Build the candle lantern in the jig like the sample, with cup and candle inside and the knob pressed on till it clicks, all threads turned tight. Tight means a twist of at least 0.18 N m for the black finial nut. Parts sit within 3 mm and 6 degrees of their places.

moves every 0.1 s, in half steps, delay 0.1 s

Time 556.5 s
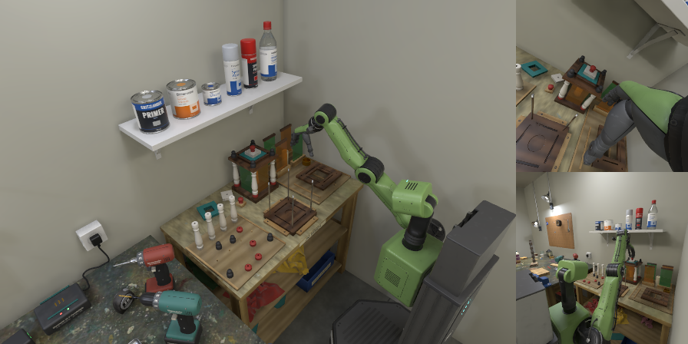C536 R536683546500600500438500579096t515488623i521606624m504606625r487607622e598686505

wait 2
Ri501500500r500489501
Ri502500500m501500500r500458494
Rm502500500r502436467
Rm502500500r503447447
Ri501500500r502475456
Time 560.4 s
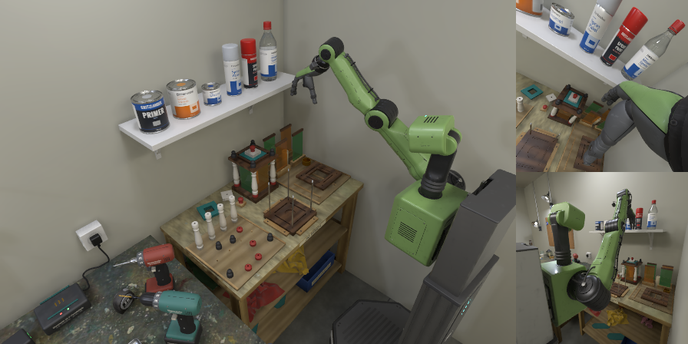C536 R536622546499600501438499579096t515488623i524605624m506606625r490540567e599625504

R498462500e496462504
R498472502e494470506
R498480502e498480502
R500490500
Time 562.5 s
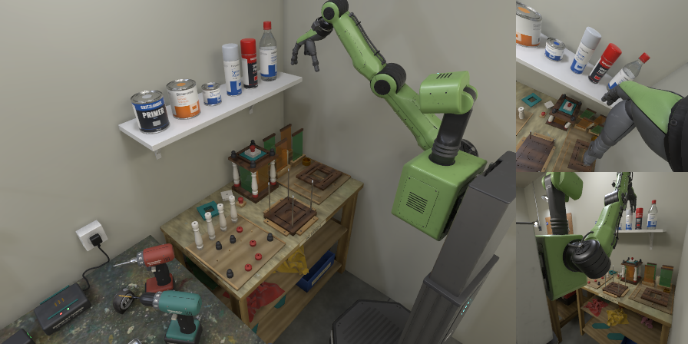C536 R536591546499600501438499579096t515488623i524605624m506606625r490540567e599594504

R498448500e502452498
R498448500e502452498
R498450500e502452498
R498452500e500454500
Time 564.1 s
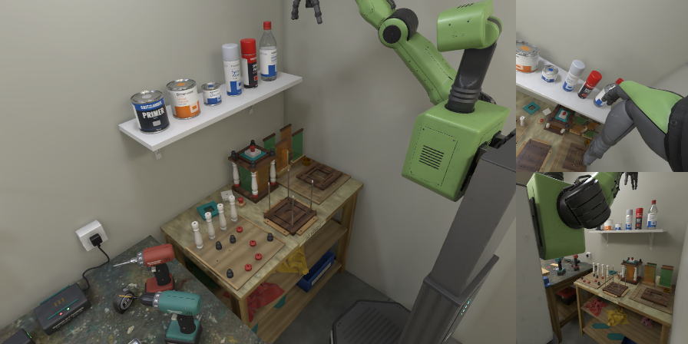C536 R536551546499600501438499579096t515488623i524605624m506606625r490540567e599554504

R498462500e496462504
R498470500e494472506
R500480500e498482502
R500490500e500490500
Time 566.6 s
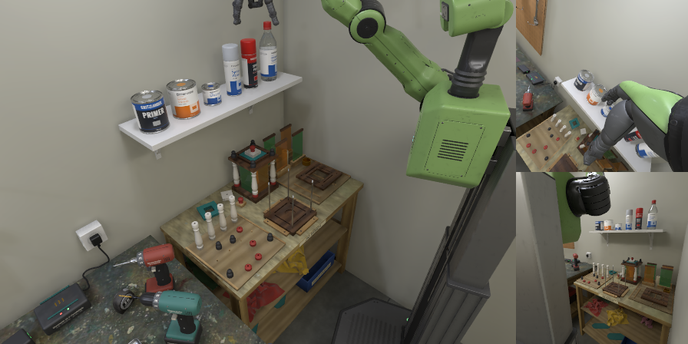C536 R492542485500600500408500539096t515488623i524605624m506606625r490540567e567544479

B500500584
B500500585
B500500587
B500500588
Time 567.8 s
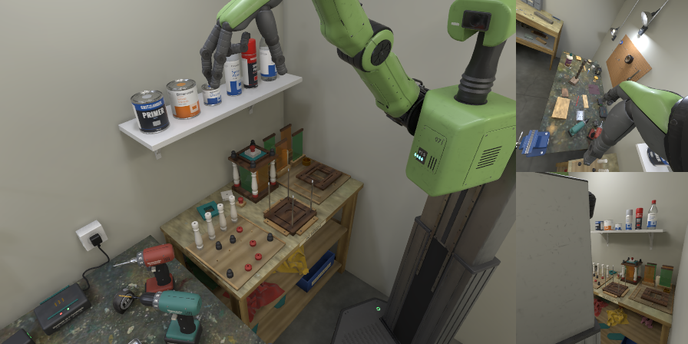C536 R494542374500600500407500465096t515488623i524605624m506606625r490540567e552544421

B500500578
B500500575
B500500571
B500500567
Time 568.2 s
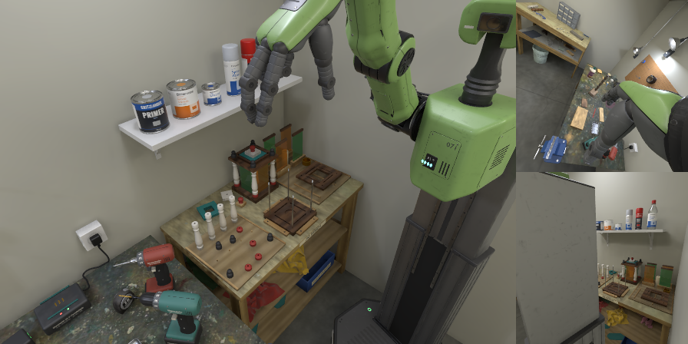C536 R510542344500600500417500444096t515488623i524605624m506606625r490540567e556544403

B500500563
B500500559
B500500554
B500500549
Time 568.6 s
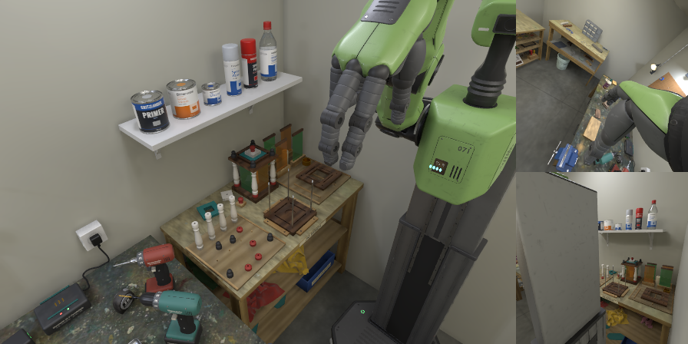C536 R529542323500600500429500429096t515488623i524605624m506606625r490540567e563544390

R498500502 B500500544
B500500538
B500500533
B500500527
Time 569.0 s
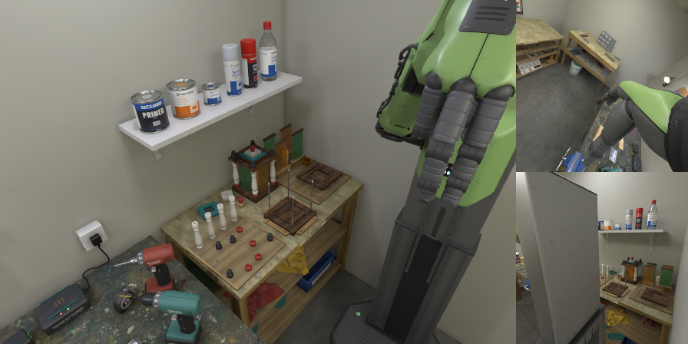C536 R544542310500600500439500421096t515488623i524605624m506606625r490540567e569544381

B500500522
B500500515
R498498502 B500500509
hold
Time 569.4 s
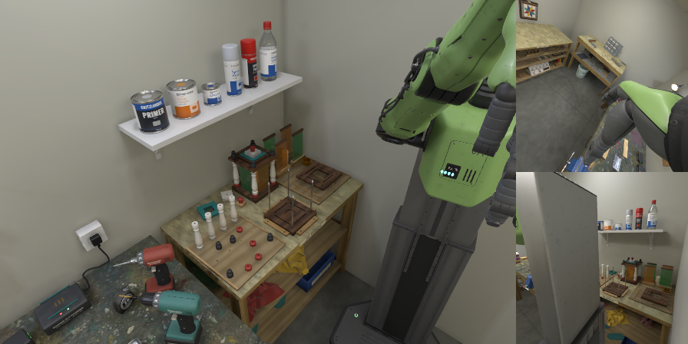C536 R553542304500600500445500417096t515488623i524605624m506606625r490540567e573544377

hold
hold
hold
hold
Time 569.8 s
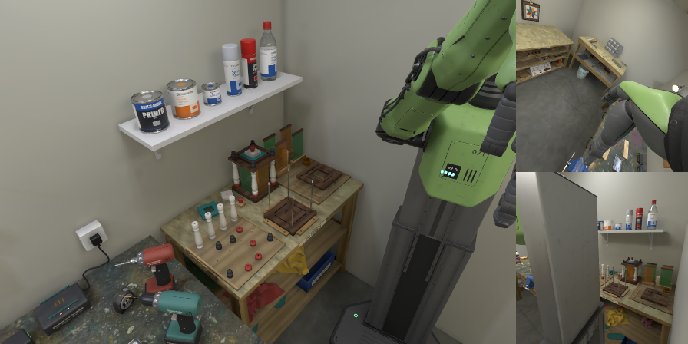C536 R553541304500600500445500416096t515488623i524605624m506606625r490540567e573544376

R488512495500506494500t500505501i500492501m500495500
R471528487497514488500t500512501i500485501m500488500
R449548477495524480500i500486501m500488500
R432564469493532474500t500513500i500489500m500488500
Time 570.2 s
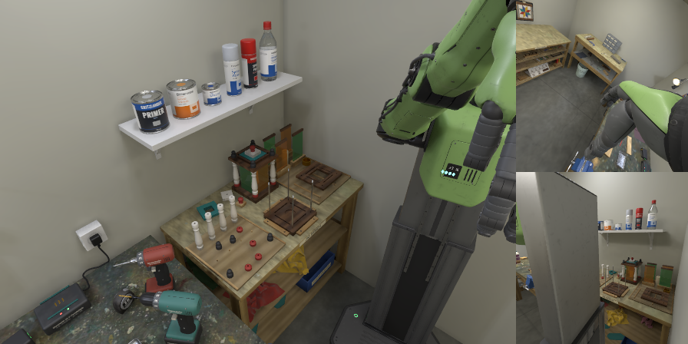C536 R548547302508600498437503422081t515498624i524592626m506596625r490540567e569548375

R422578468493536470500t500513500i500489500m500488500
R423584472493538470500t500514500i500489500m500488500
R425588476495540472500t500514500i500489500m500488500
R425588480497542472500t500505500i500495500m500490500
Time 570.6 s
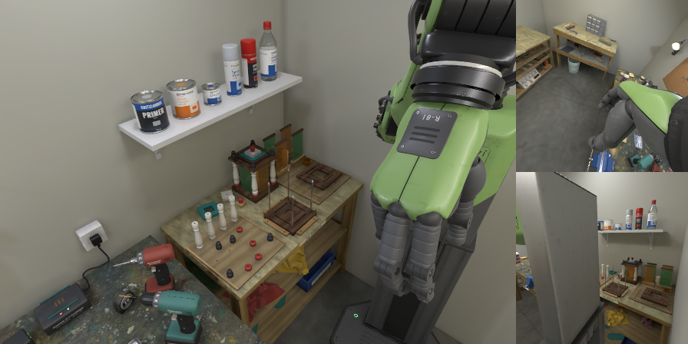C536 R534562296525596489422514439056t515511624i524581626m506584625r490540567e560558370

R427590486497542474500t500503500i500496500m500495500
R427594490497542476500t500502500m500496500
R426596494497542476500t500506499i500495499m500497499r500500499
R428596498497542478500t500502500i500499500m500499500
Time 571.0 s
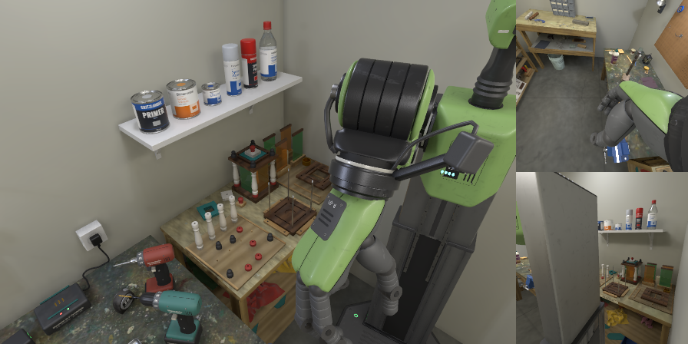C536 R520581293538590477411529464044t515516624i524576626m506576625r490540567e550571368

R432598503497542480500t500507499i500496499m500496499
R434598509499542482500t500499500i500502500m500501500
R437598513499542482500
R437598517501542484500t500497501
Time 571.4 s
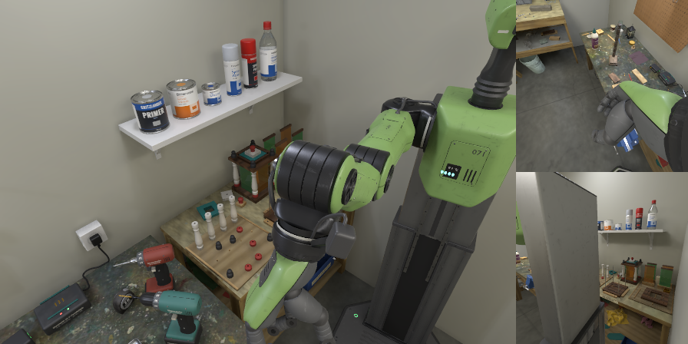C536 R505602293541583463409542492038t515521624i524573625m506574625r490540566e543587368

R439600523501542486500
R441600529501542486500
R444600533501542488500
R446600537502540490500
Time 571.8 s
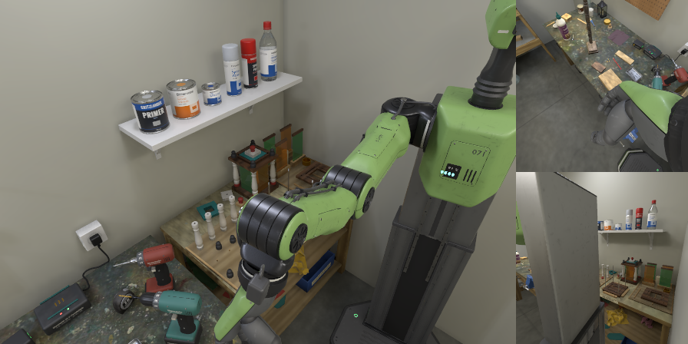C536 R491625298536579450418552523042t515518625i524575625m506576625r490540566e536604372

R448600543503540490500
R452598546503540490500
R454596550504540492500
R455596556504540494500
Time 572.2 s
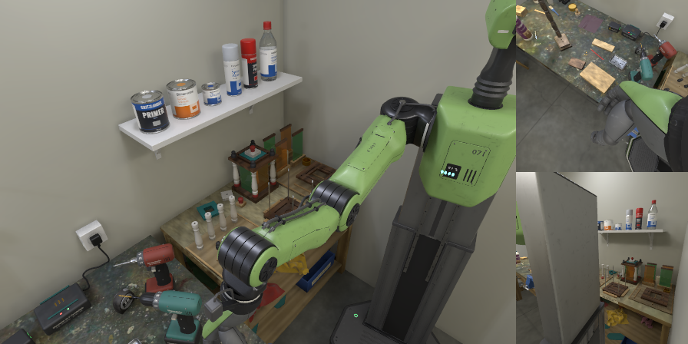C536 R482644306527578443430556544042t515518625i524575625m506576625r490540566e533614376

R459592560504540496500
R461590564504540496500
R463590568504540498500
R465588570504540500500
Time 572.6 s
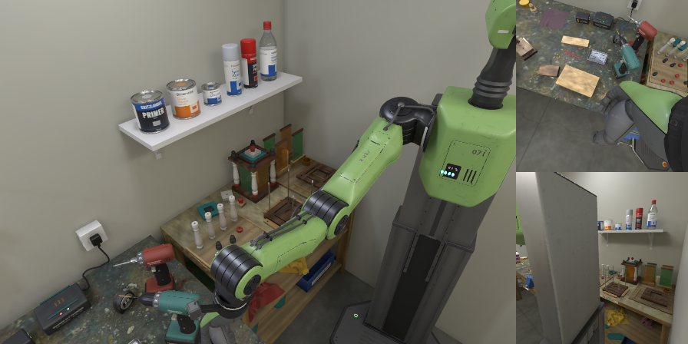C536 R471666320511579439450557565042t515518625i524575625m506576625r490540566e529630385

R470586574504538500500
R472584577506538500500
R474580581506538502500
R476578583506536504500
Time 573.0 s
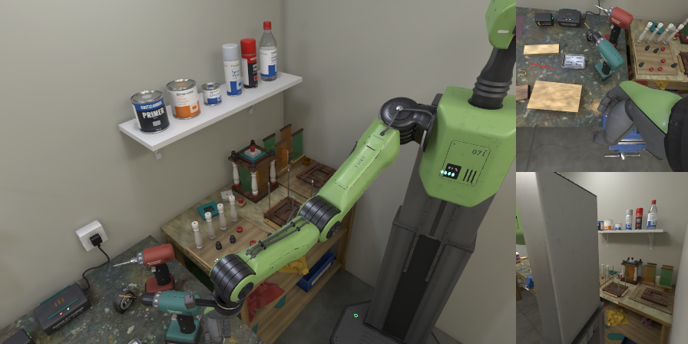C536 R465682334496581441468555577042t515518625i524575625m506576625r490540566e529639392

R480576587506536504500
R482572589506536506500
R486570591506534506500
R491570595508530506500
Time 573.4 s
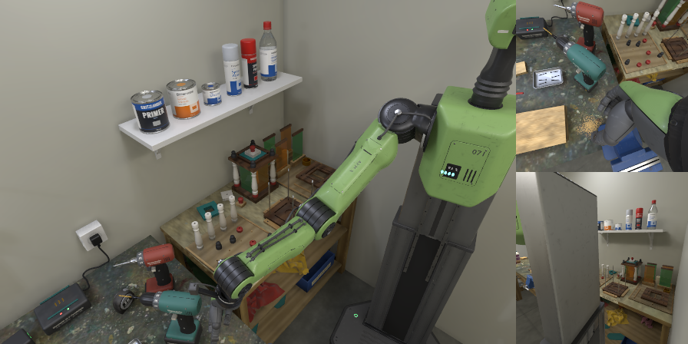C536 R460697353478582448488551585042t515518625i524575625m506576625r490540566e529650403

R499572594508526506500
R507572592508524506500
R518574587510520503500
R526576585510514503500
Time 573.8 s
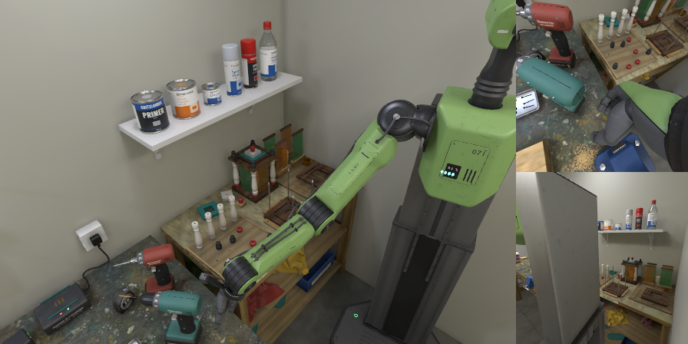C536 R460713372466584458503545589042t515518625i524575625m506576625r490540566e531659416

R532576583510508502500
R536572584512504501500
R534566588514500499500
R533562592514498501500
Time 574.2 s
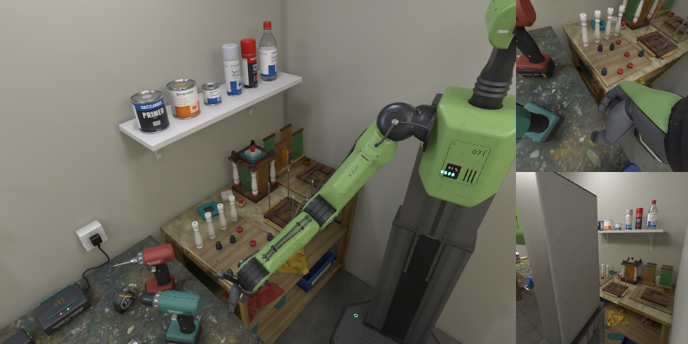C536 R467729391463587467507538592042t515518625i524575625m506576625r490540566e537667429

R529554599514496501500
R527546603516496501500
R523538607516494503500
R525532609516492503500
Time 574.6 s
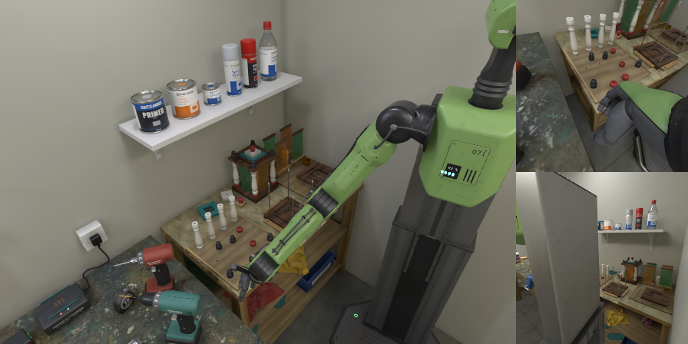C536 R473740412463590476504528596042t515518625i524575625m506576625r490540566e542672444

R526526611518492501500
R528522611518490501500
R528516611518488501500
R532512613518486499500
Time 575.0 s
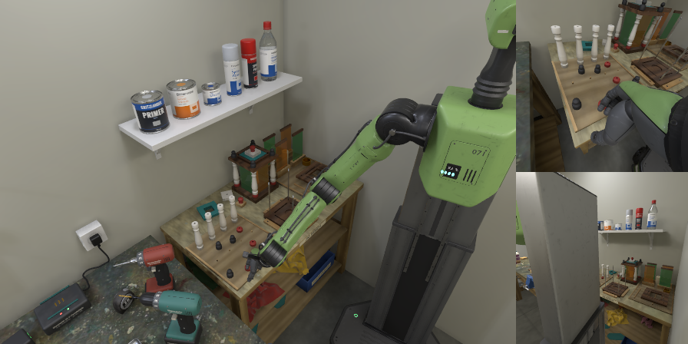C536 R479746439463592486496514599042t515518625i524575625m506576625r490540566e549671466

R535510608518486499500
R537508600516486497500
R532504581514488497500
R525500557510490498500
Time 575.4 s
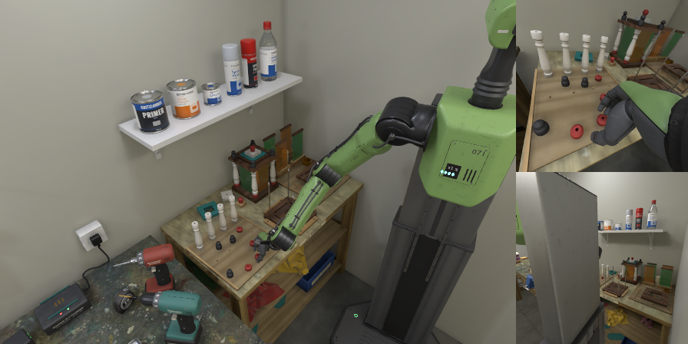C536 R486747458465593492487503599042t515518625i524575625m506576625r490540566e552667479

R513500529
hold
hold
hold
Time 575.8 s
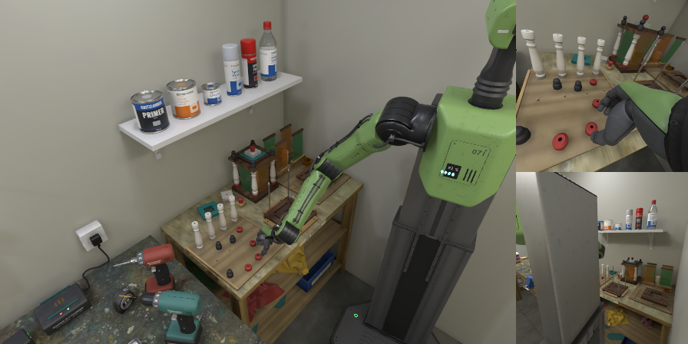C536 R488747464466594494483501599042t515518625i524575625m506576625r490540566e554664485

hold
R492510498502508500500
R484522497502518500500
R484532493500526500500
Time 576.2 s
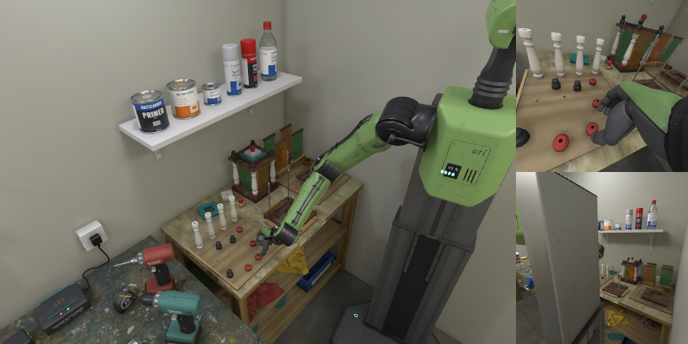C536 R487749464466594496487500599042t515518625i524575625m506576625r490540566e553665483

R490534495500530500500
R496534496500530500500
R500528500500528500500
R502522500500522500500
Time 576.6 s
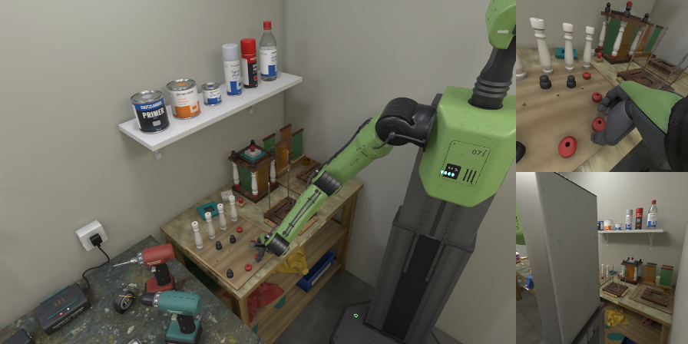C536 R485756463466594503508500600042t515518625i524575625m506576625r490540566e551670471

R500516498500514500500
R500508498500508500500
Rm500500501
hold
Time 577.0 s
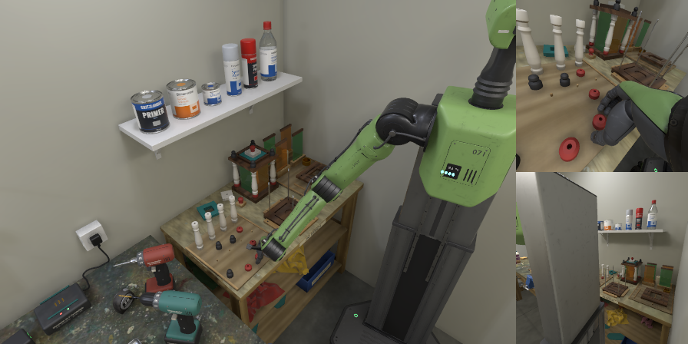C536 R485759463466594506518500598042t515518625i524575625m506576625r490540566e549672464

hold
Rt500506500i500496501m500496501
Ri500496500
Ri500495500m500495500
Rt500505500i500494500m500494500
Rt500504500i500495500m500494500
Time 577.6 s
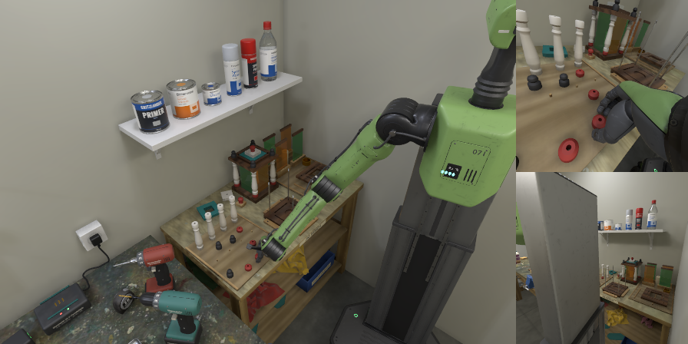C536 R486758463466594507518500598033t515524625i524571625m507573625r490540566e549672464

Rt500505500i500495500m500495500
Rt500505500i500494500m499495500
Rt500505500m499495500
Rt500500499i500499500m500495500
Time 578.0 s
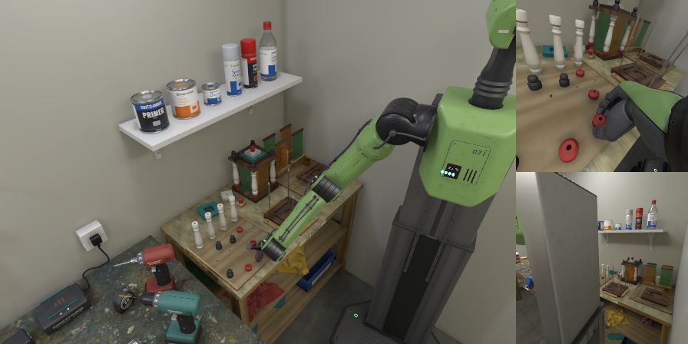C536 R486759463466594507518500598024t515528625i524566626m507568625r490540566e549672464

Rt500499499i500500499m500495500
Rm500495500
Rt500505499i499496499m500499500
Rt501512498i499493499m499498499r500501498
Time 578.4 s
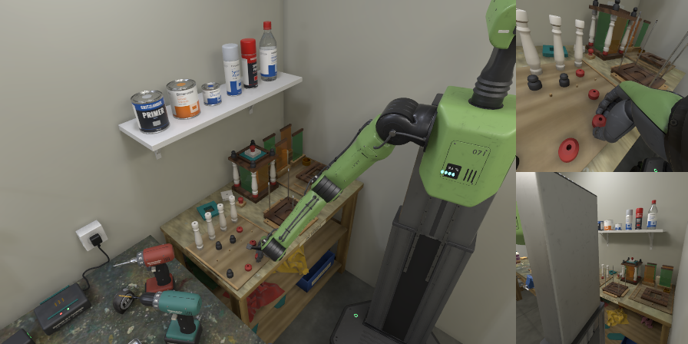C536 R486759463466594507518500598023t515527624i524565625m507564625r490540566e549672464

Rt502517496i499491498m499496498r500500497
Ri499491498
Ri499490497m500495498r500500497
R500502500i498490497r500500497
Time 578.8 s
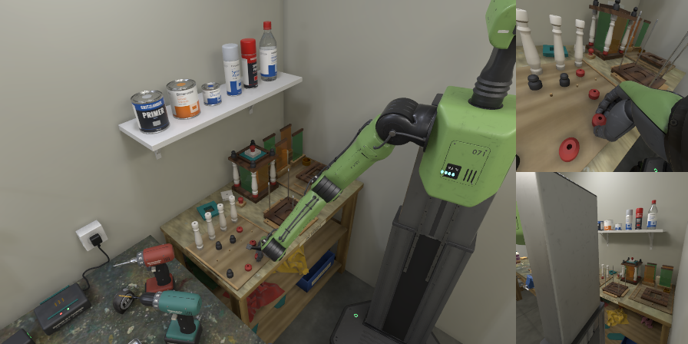C536 R485759463466594506518500598019t515530624i524565626m506563625r490540563e549672464

hold
Rr500501497
Ri499493498r500498499
hold
Rr500498499
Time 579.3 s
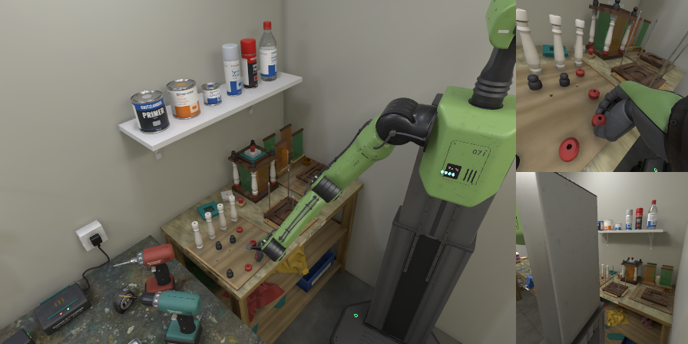C536 R486759463466594506518500598019t515530624i524565626m506563624r490539559e549672464

Rr500499499
Ri498492498
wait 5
R500496500500494500500
R500488502500486500500
R498476502500478500500
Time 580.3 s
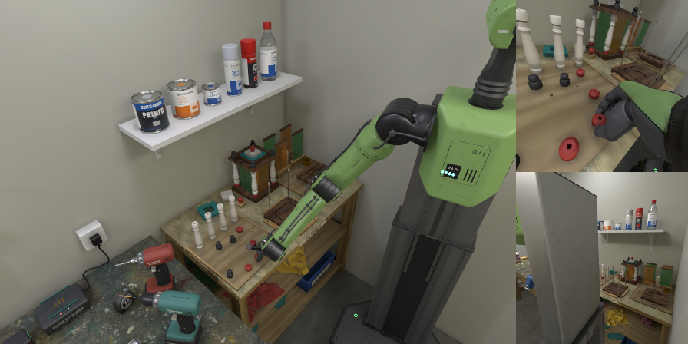C536 R486758463466594506517500599019t515530624i524565626m506563624r490538558e549672465

R500468502500472500500
R500462502500468500500
R500464502500466500500
R500472500500470500500
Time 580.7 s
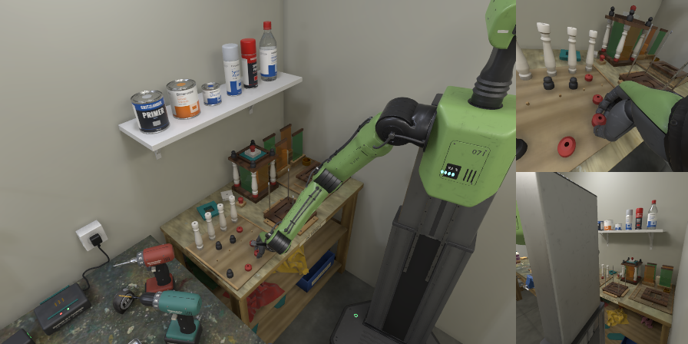C536 R485752463466594500498500600019t515531624i524565626m506563624r490538558e551668475

R502480500500478500500
R500488500500488500500
R500496500
hold
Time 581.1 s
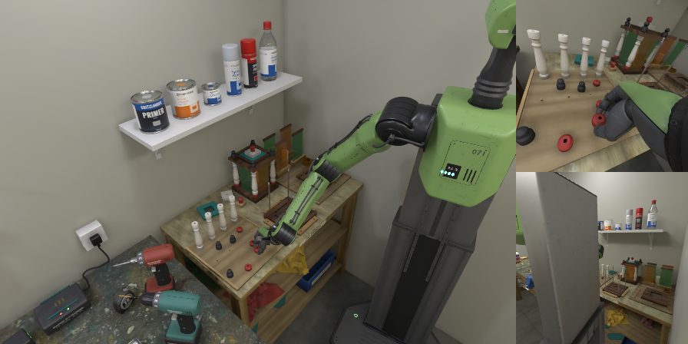C536 R485748463467594494481500598019t515531624i524565626m506563624r490538558e552664483

hold
R495496480498494498500
R488490457496486498500
R478480429494476496500
R471474407494468494500
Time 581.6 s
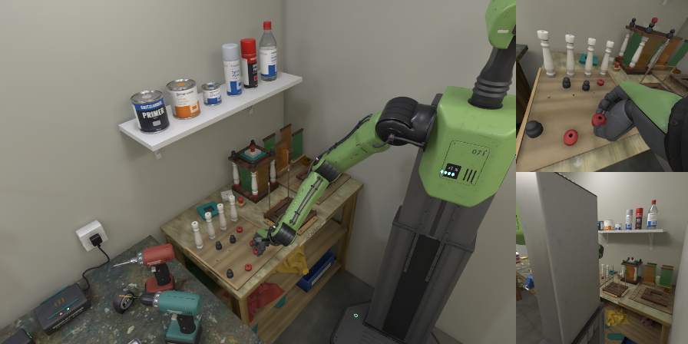C536 R484747459468594491477502597019t515531624i524565626m506563624r490538558e552665482

R469466395494462494500
R471460393494460496500
R473456393496460498500
R475452393496460498500
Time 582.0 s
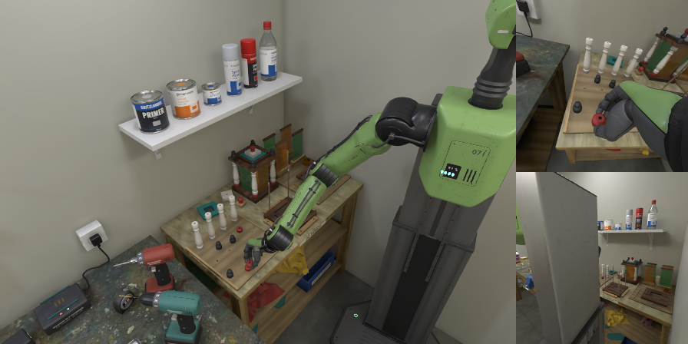C536 R478740438475595479453507588019t515531624i524565626m506563624r490538558e548666477

R477446395498458502500
R477442399498458504500
R481438401498458506500
R485434401500456506500
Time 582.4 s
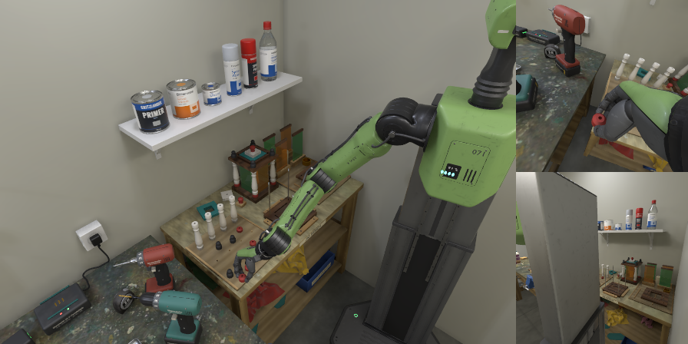C536 R473729415482594471429508570019t515531624i524565626m506563624r490538558e545667469

R491432400502456508500
R497432402502454510500
R505432402502454510500
R515436403505452512500
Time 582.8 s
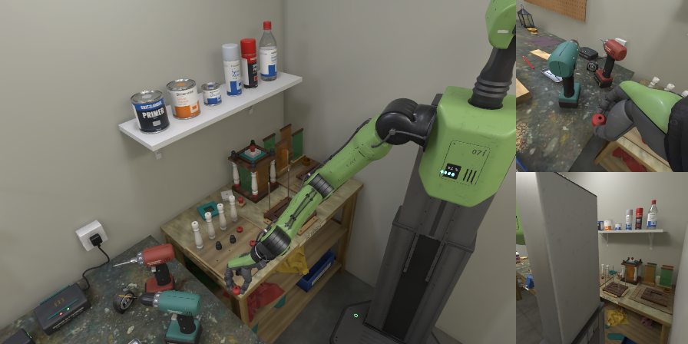C536 R471715394487594468410503543019t515531624i524565626m506563624r490538558e542668461

R529448404504452510500
R542460410506454508500
R540474428504464506500
R534486450504474504500
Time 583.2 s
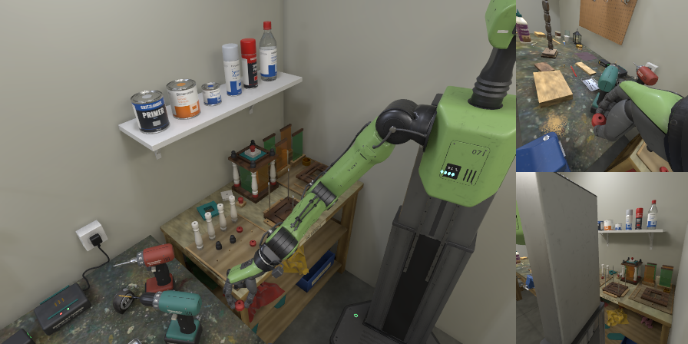C536 R476703375492594468401495510019t515531624i524565626m506563624r490538558e543672451

R519494473502486502500
hold
R502502500
hold
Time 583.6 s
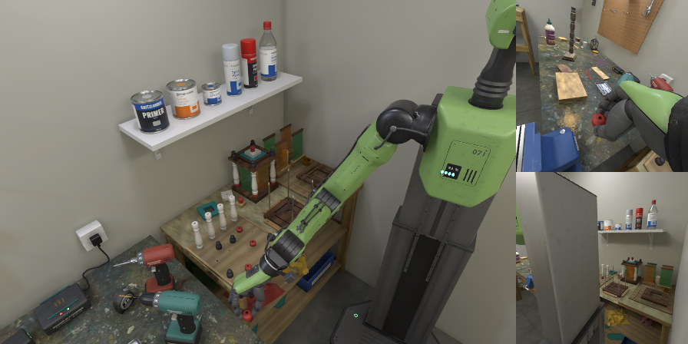C536 R481701368494595469400493498019t515531624i524565626m506563624r490538558e545673447

hold
hold
hold
R502502498
hold
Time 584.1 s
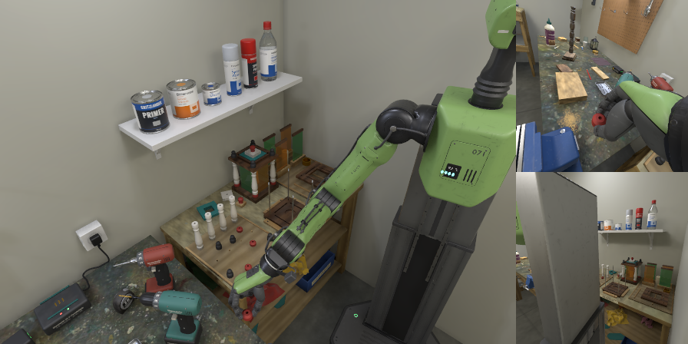C536 R481701368494595469400493498019t515531624i524565626m506563624r490538558e545673447

R500500498500500500500
R500498500
hold
B500500498
B500500492
B500500482
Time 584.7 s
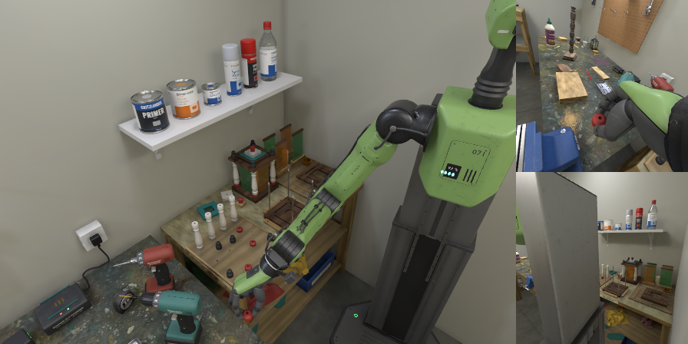C536 R481701368494595469400493498019t515531624i524565626m506563624r490538558e545673447

B500500471
R500500502 B500500462
B500500454
R500500502 B500500446
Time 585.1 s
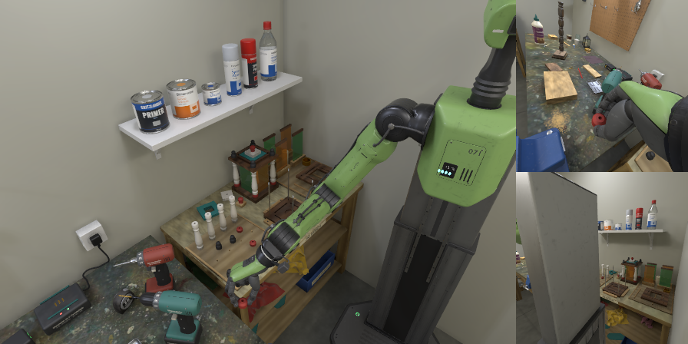C536 R477701379492595469400493505019t515531624i524565626m506563624r490538558e547673453

R500500502 B500500438
B500500432
B500500427
B500500423
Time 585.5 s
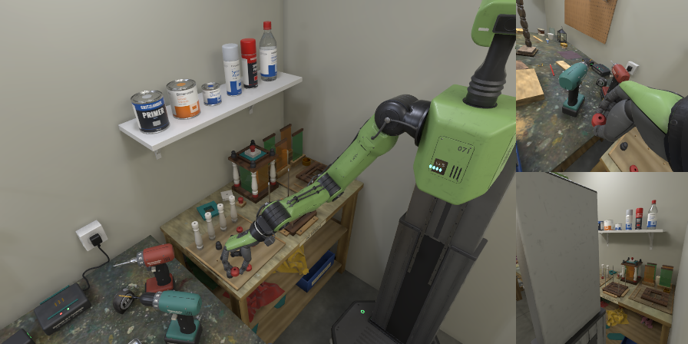C536 R470701408487595471403493523019t515531624i524565626m506563624r490538558e552673468

B500500419
B500500417
R500500502 B500500416
B500500416
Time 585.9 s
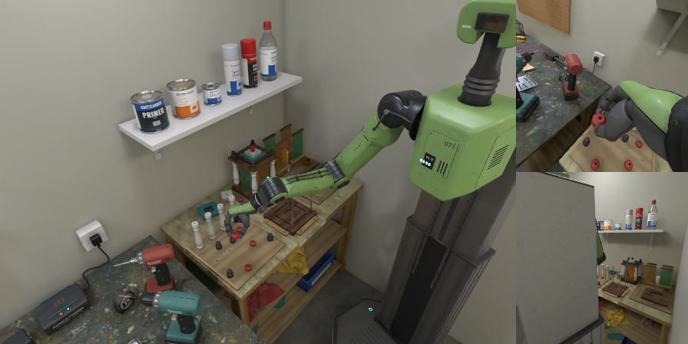C536 R469701446480595475411493545019t515531624i524565626m506563624r490538558e563673486

B500500418
R502498500 B500500421
B500500425
B500500429
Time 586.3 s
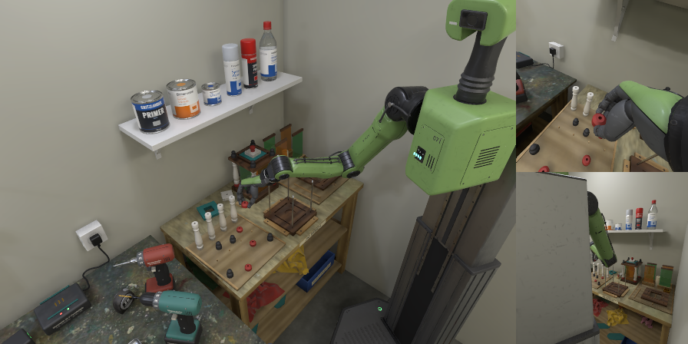C536 R477701485475595481424493565019t515531624i524565626m506563624r490538558e578673501

B500500435
B500500441
B500500449
R498498498 B500500458
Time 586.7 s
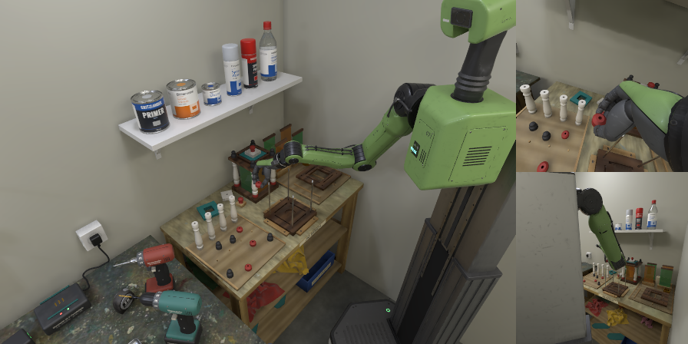C536 R490701514471595486438493578019t515531624i524565626m506563624r490538558e592673510

B500500467
R498500498 B500500476
B500500486
R498500498
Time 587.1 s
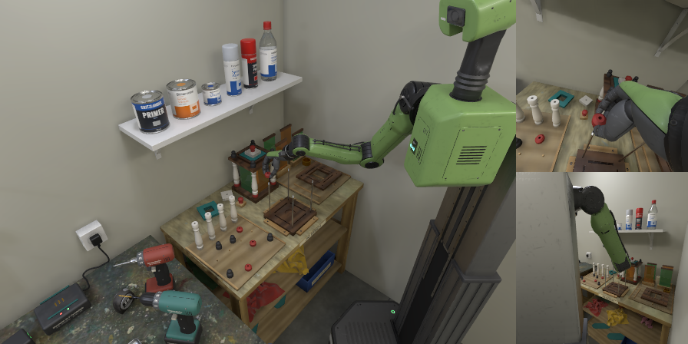C536 R500701528470595489447493584019t515531624i524565626m506563624r490538558e601673514

hold
hold
hold
hold
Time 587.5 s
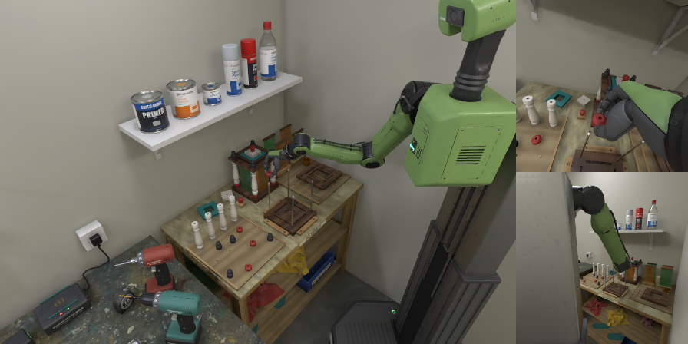C536 R500701529470595489447493585019t515531624i524565626m506563624r490538558e601673514

R498506494498498500500
R495512486
R495516482498496498500
R495514482498496498500
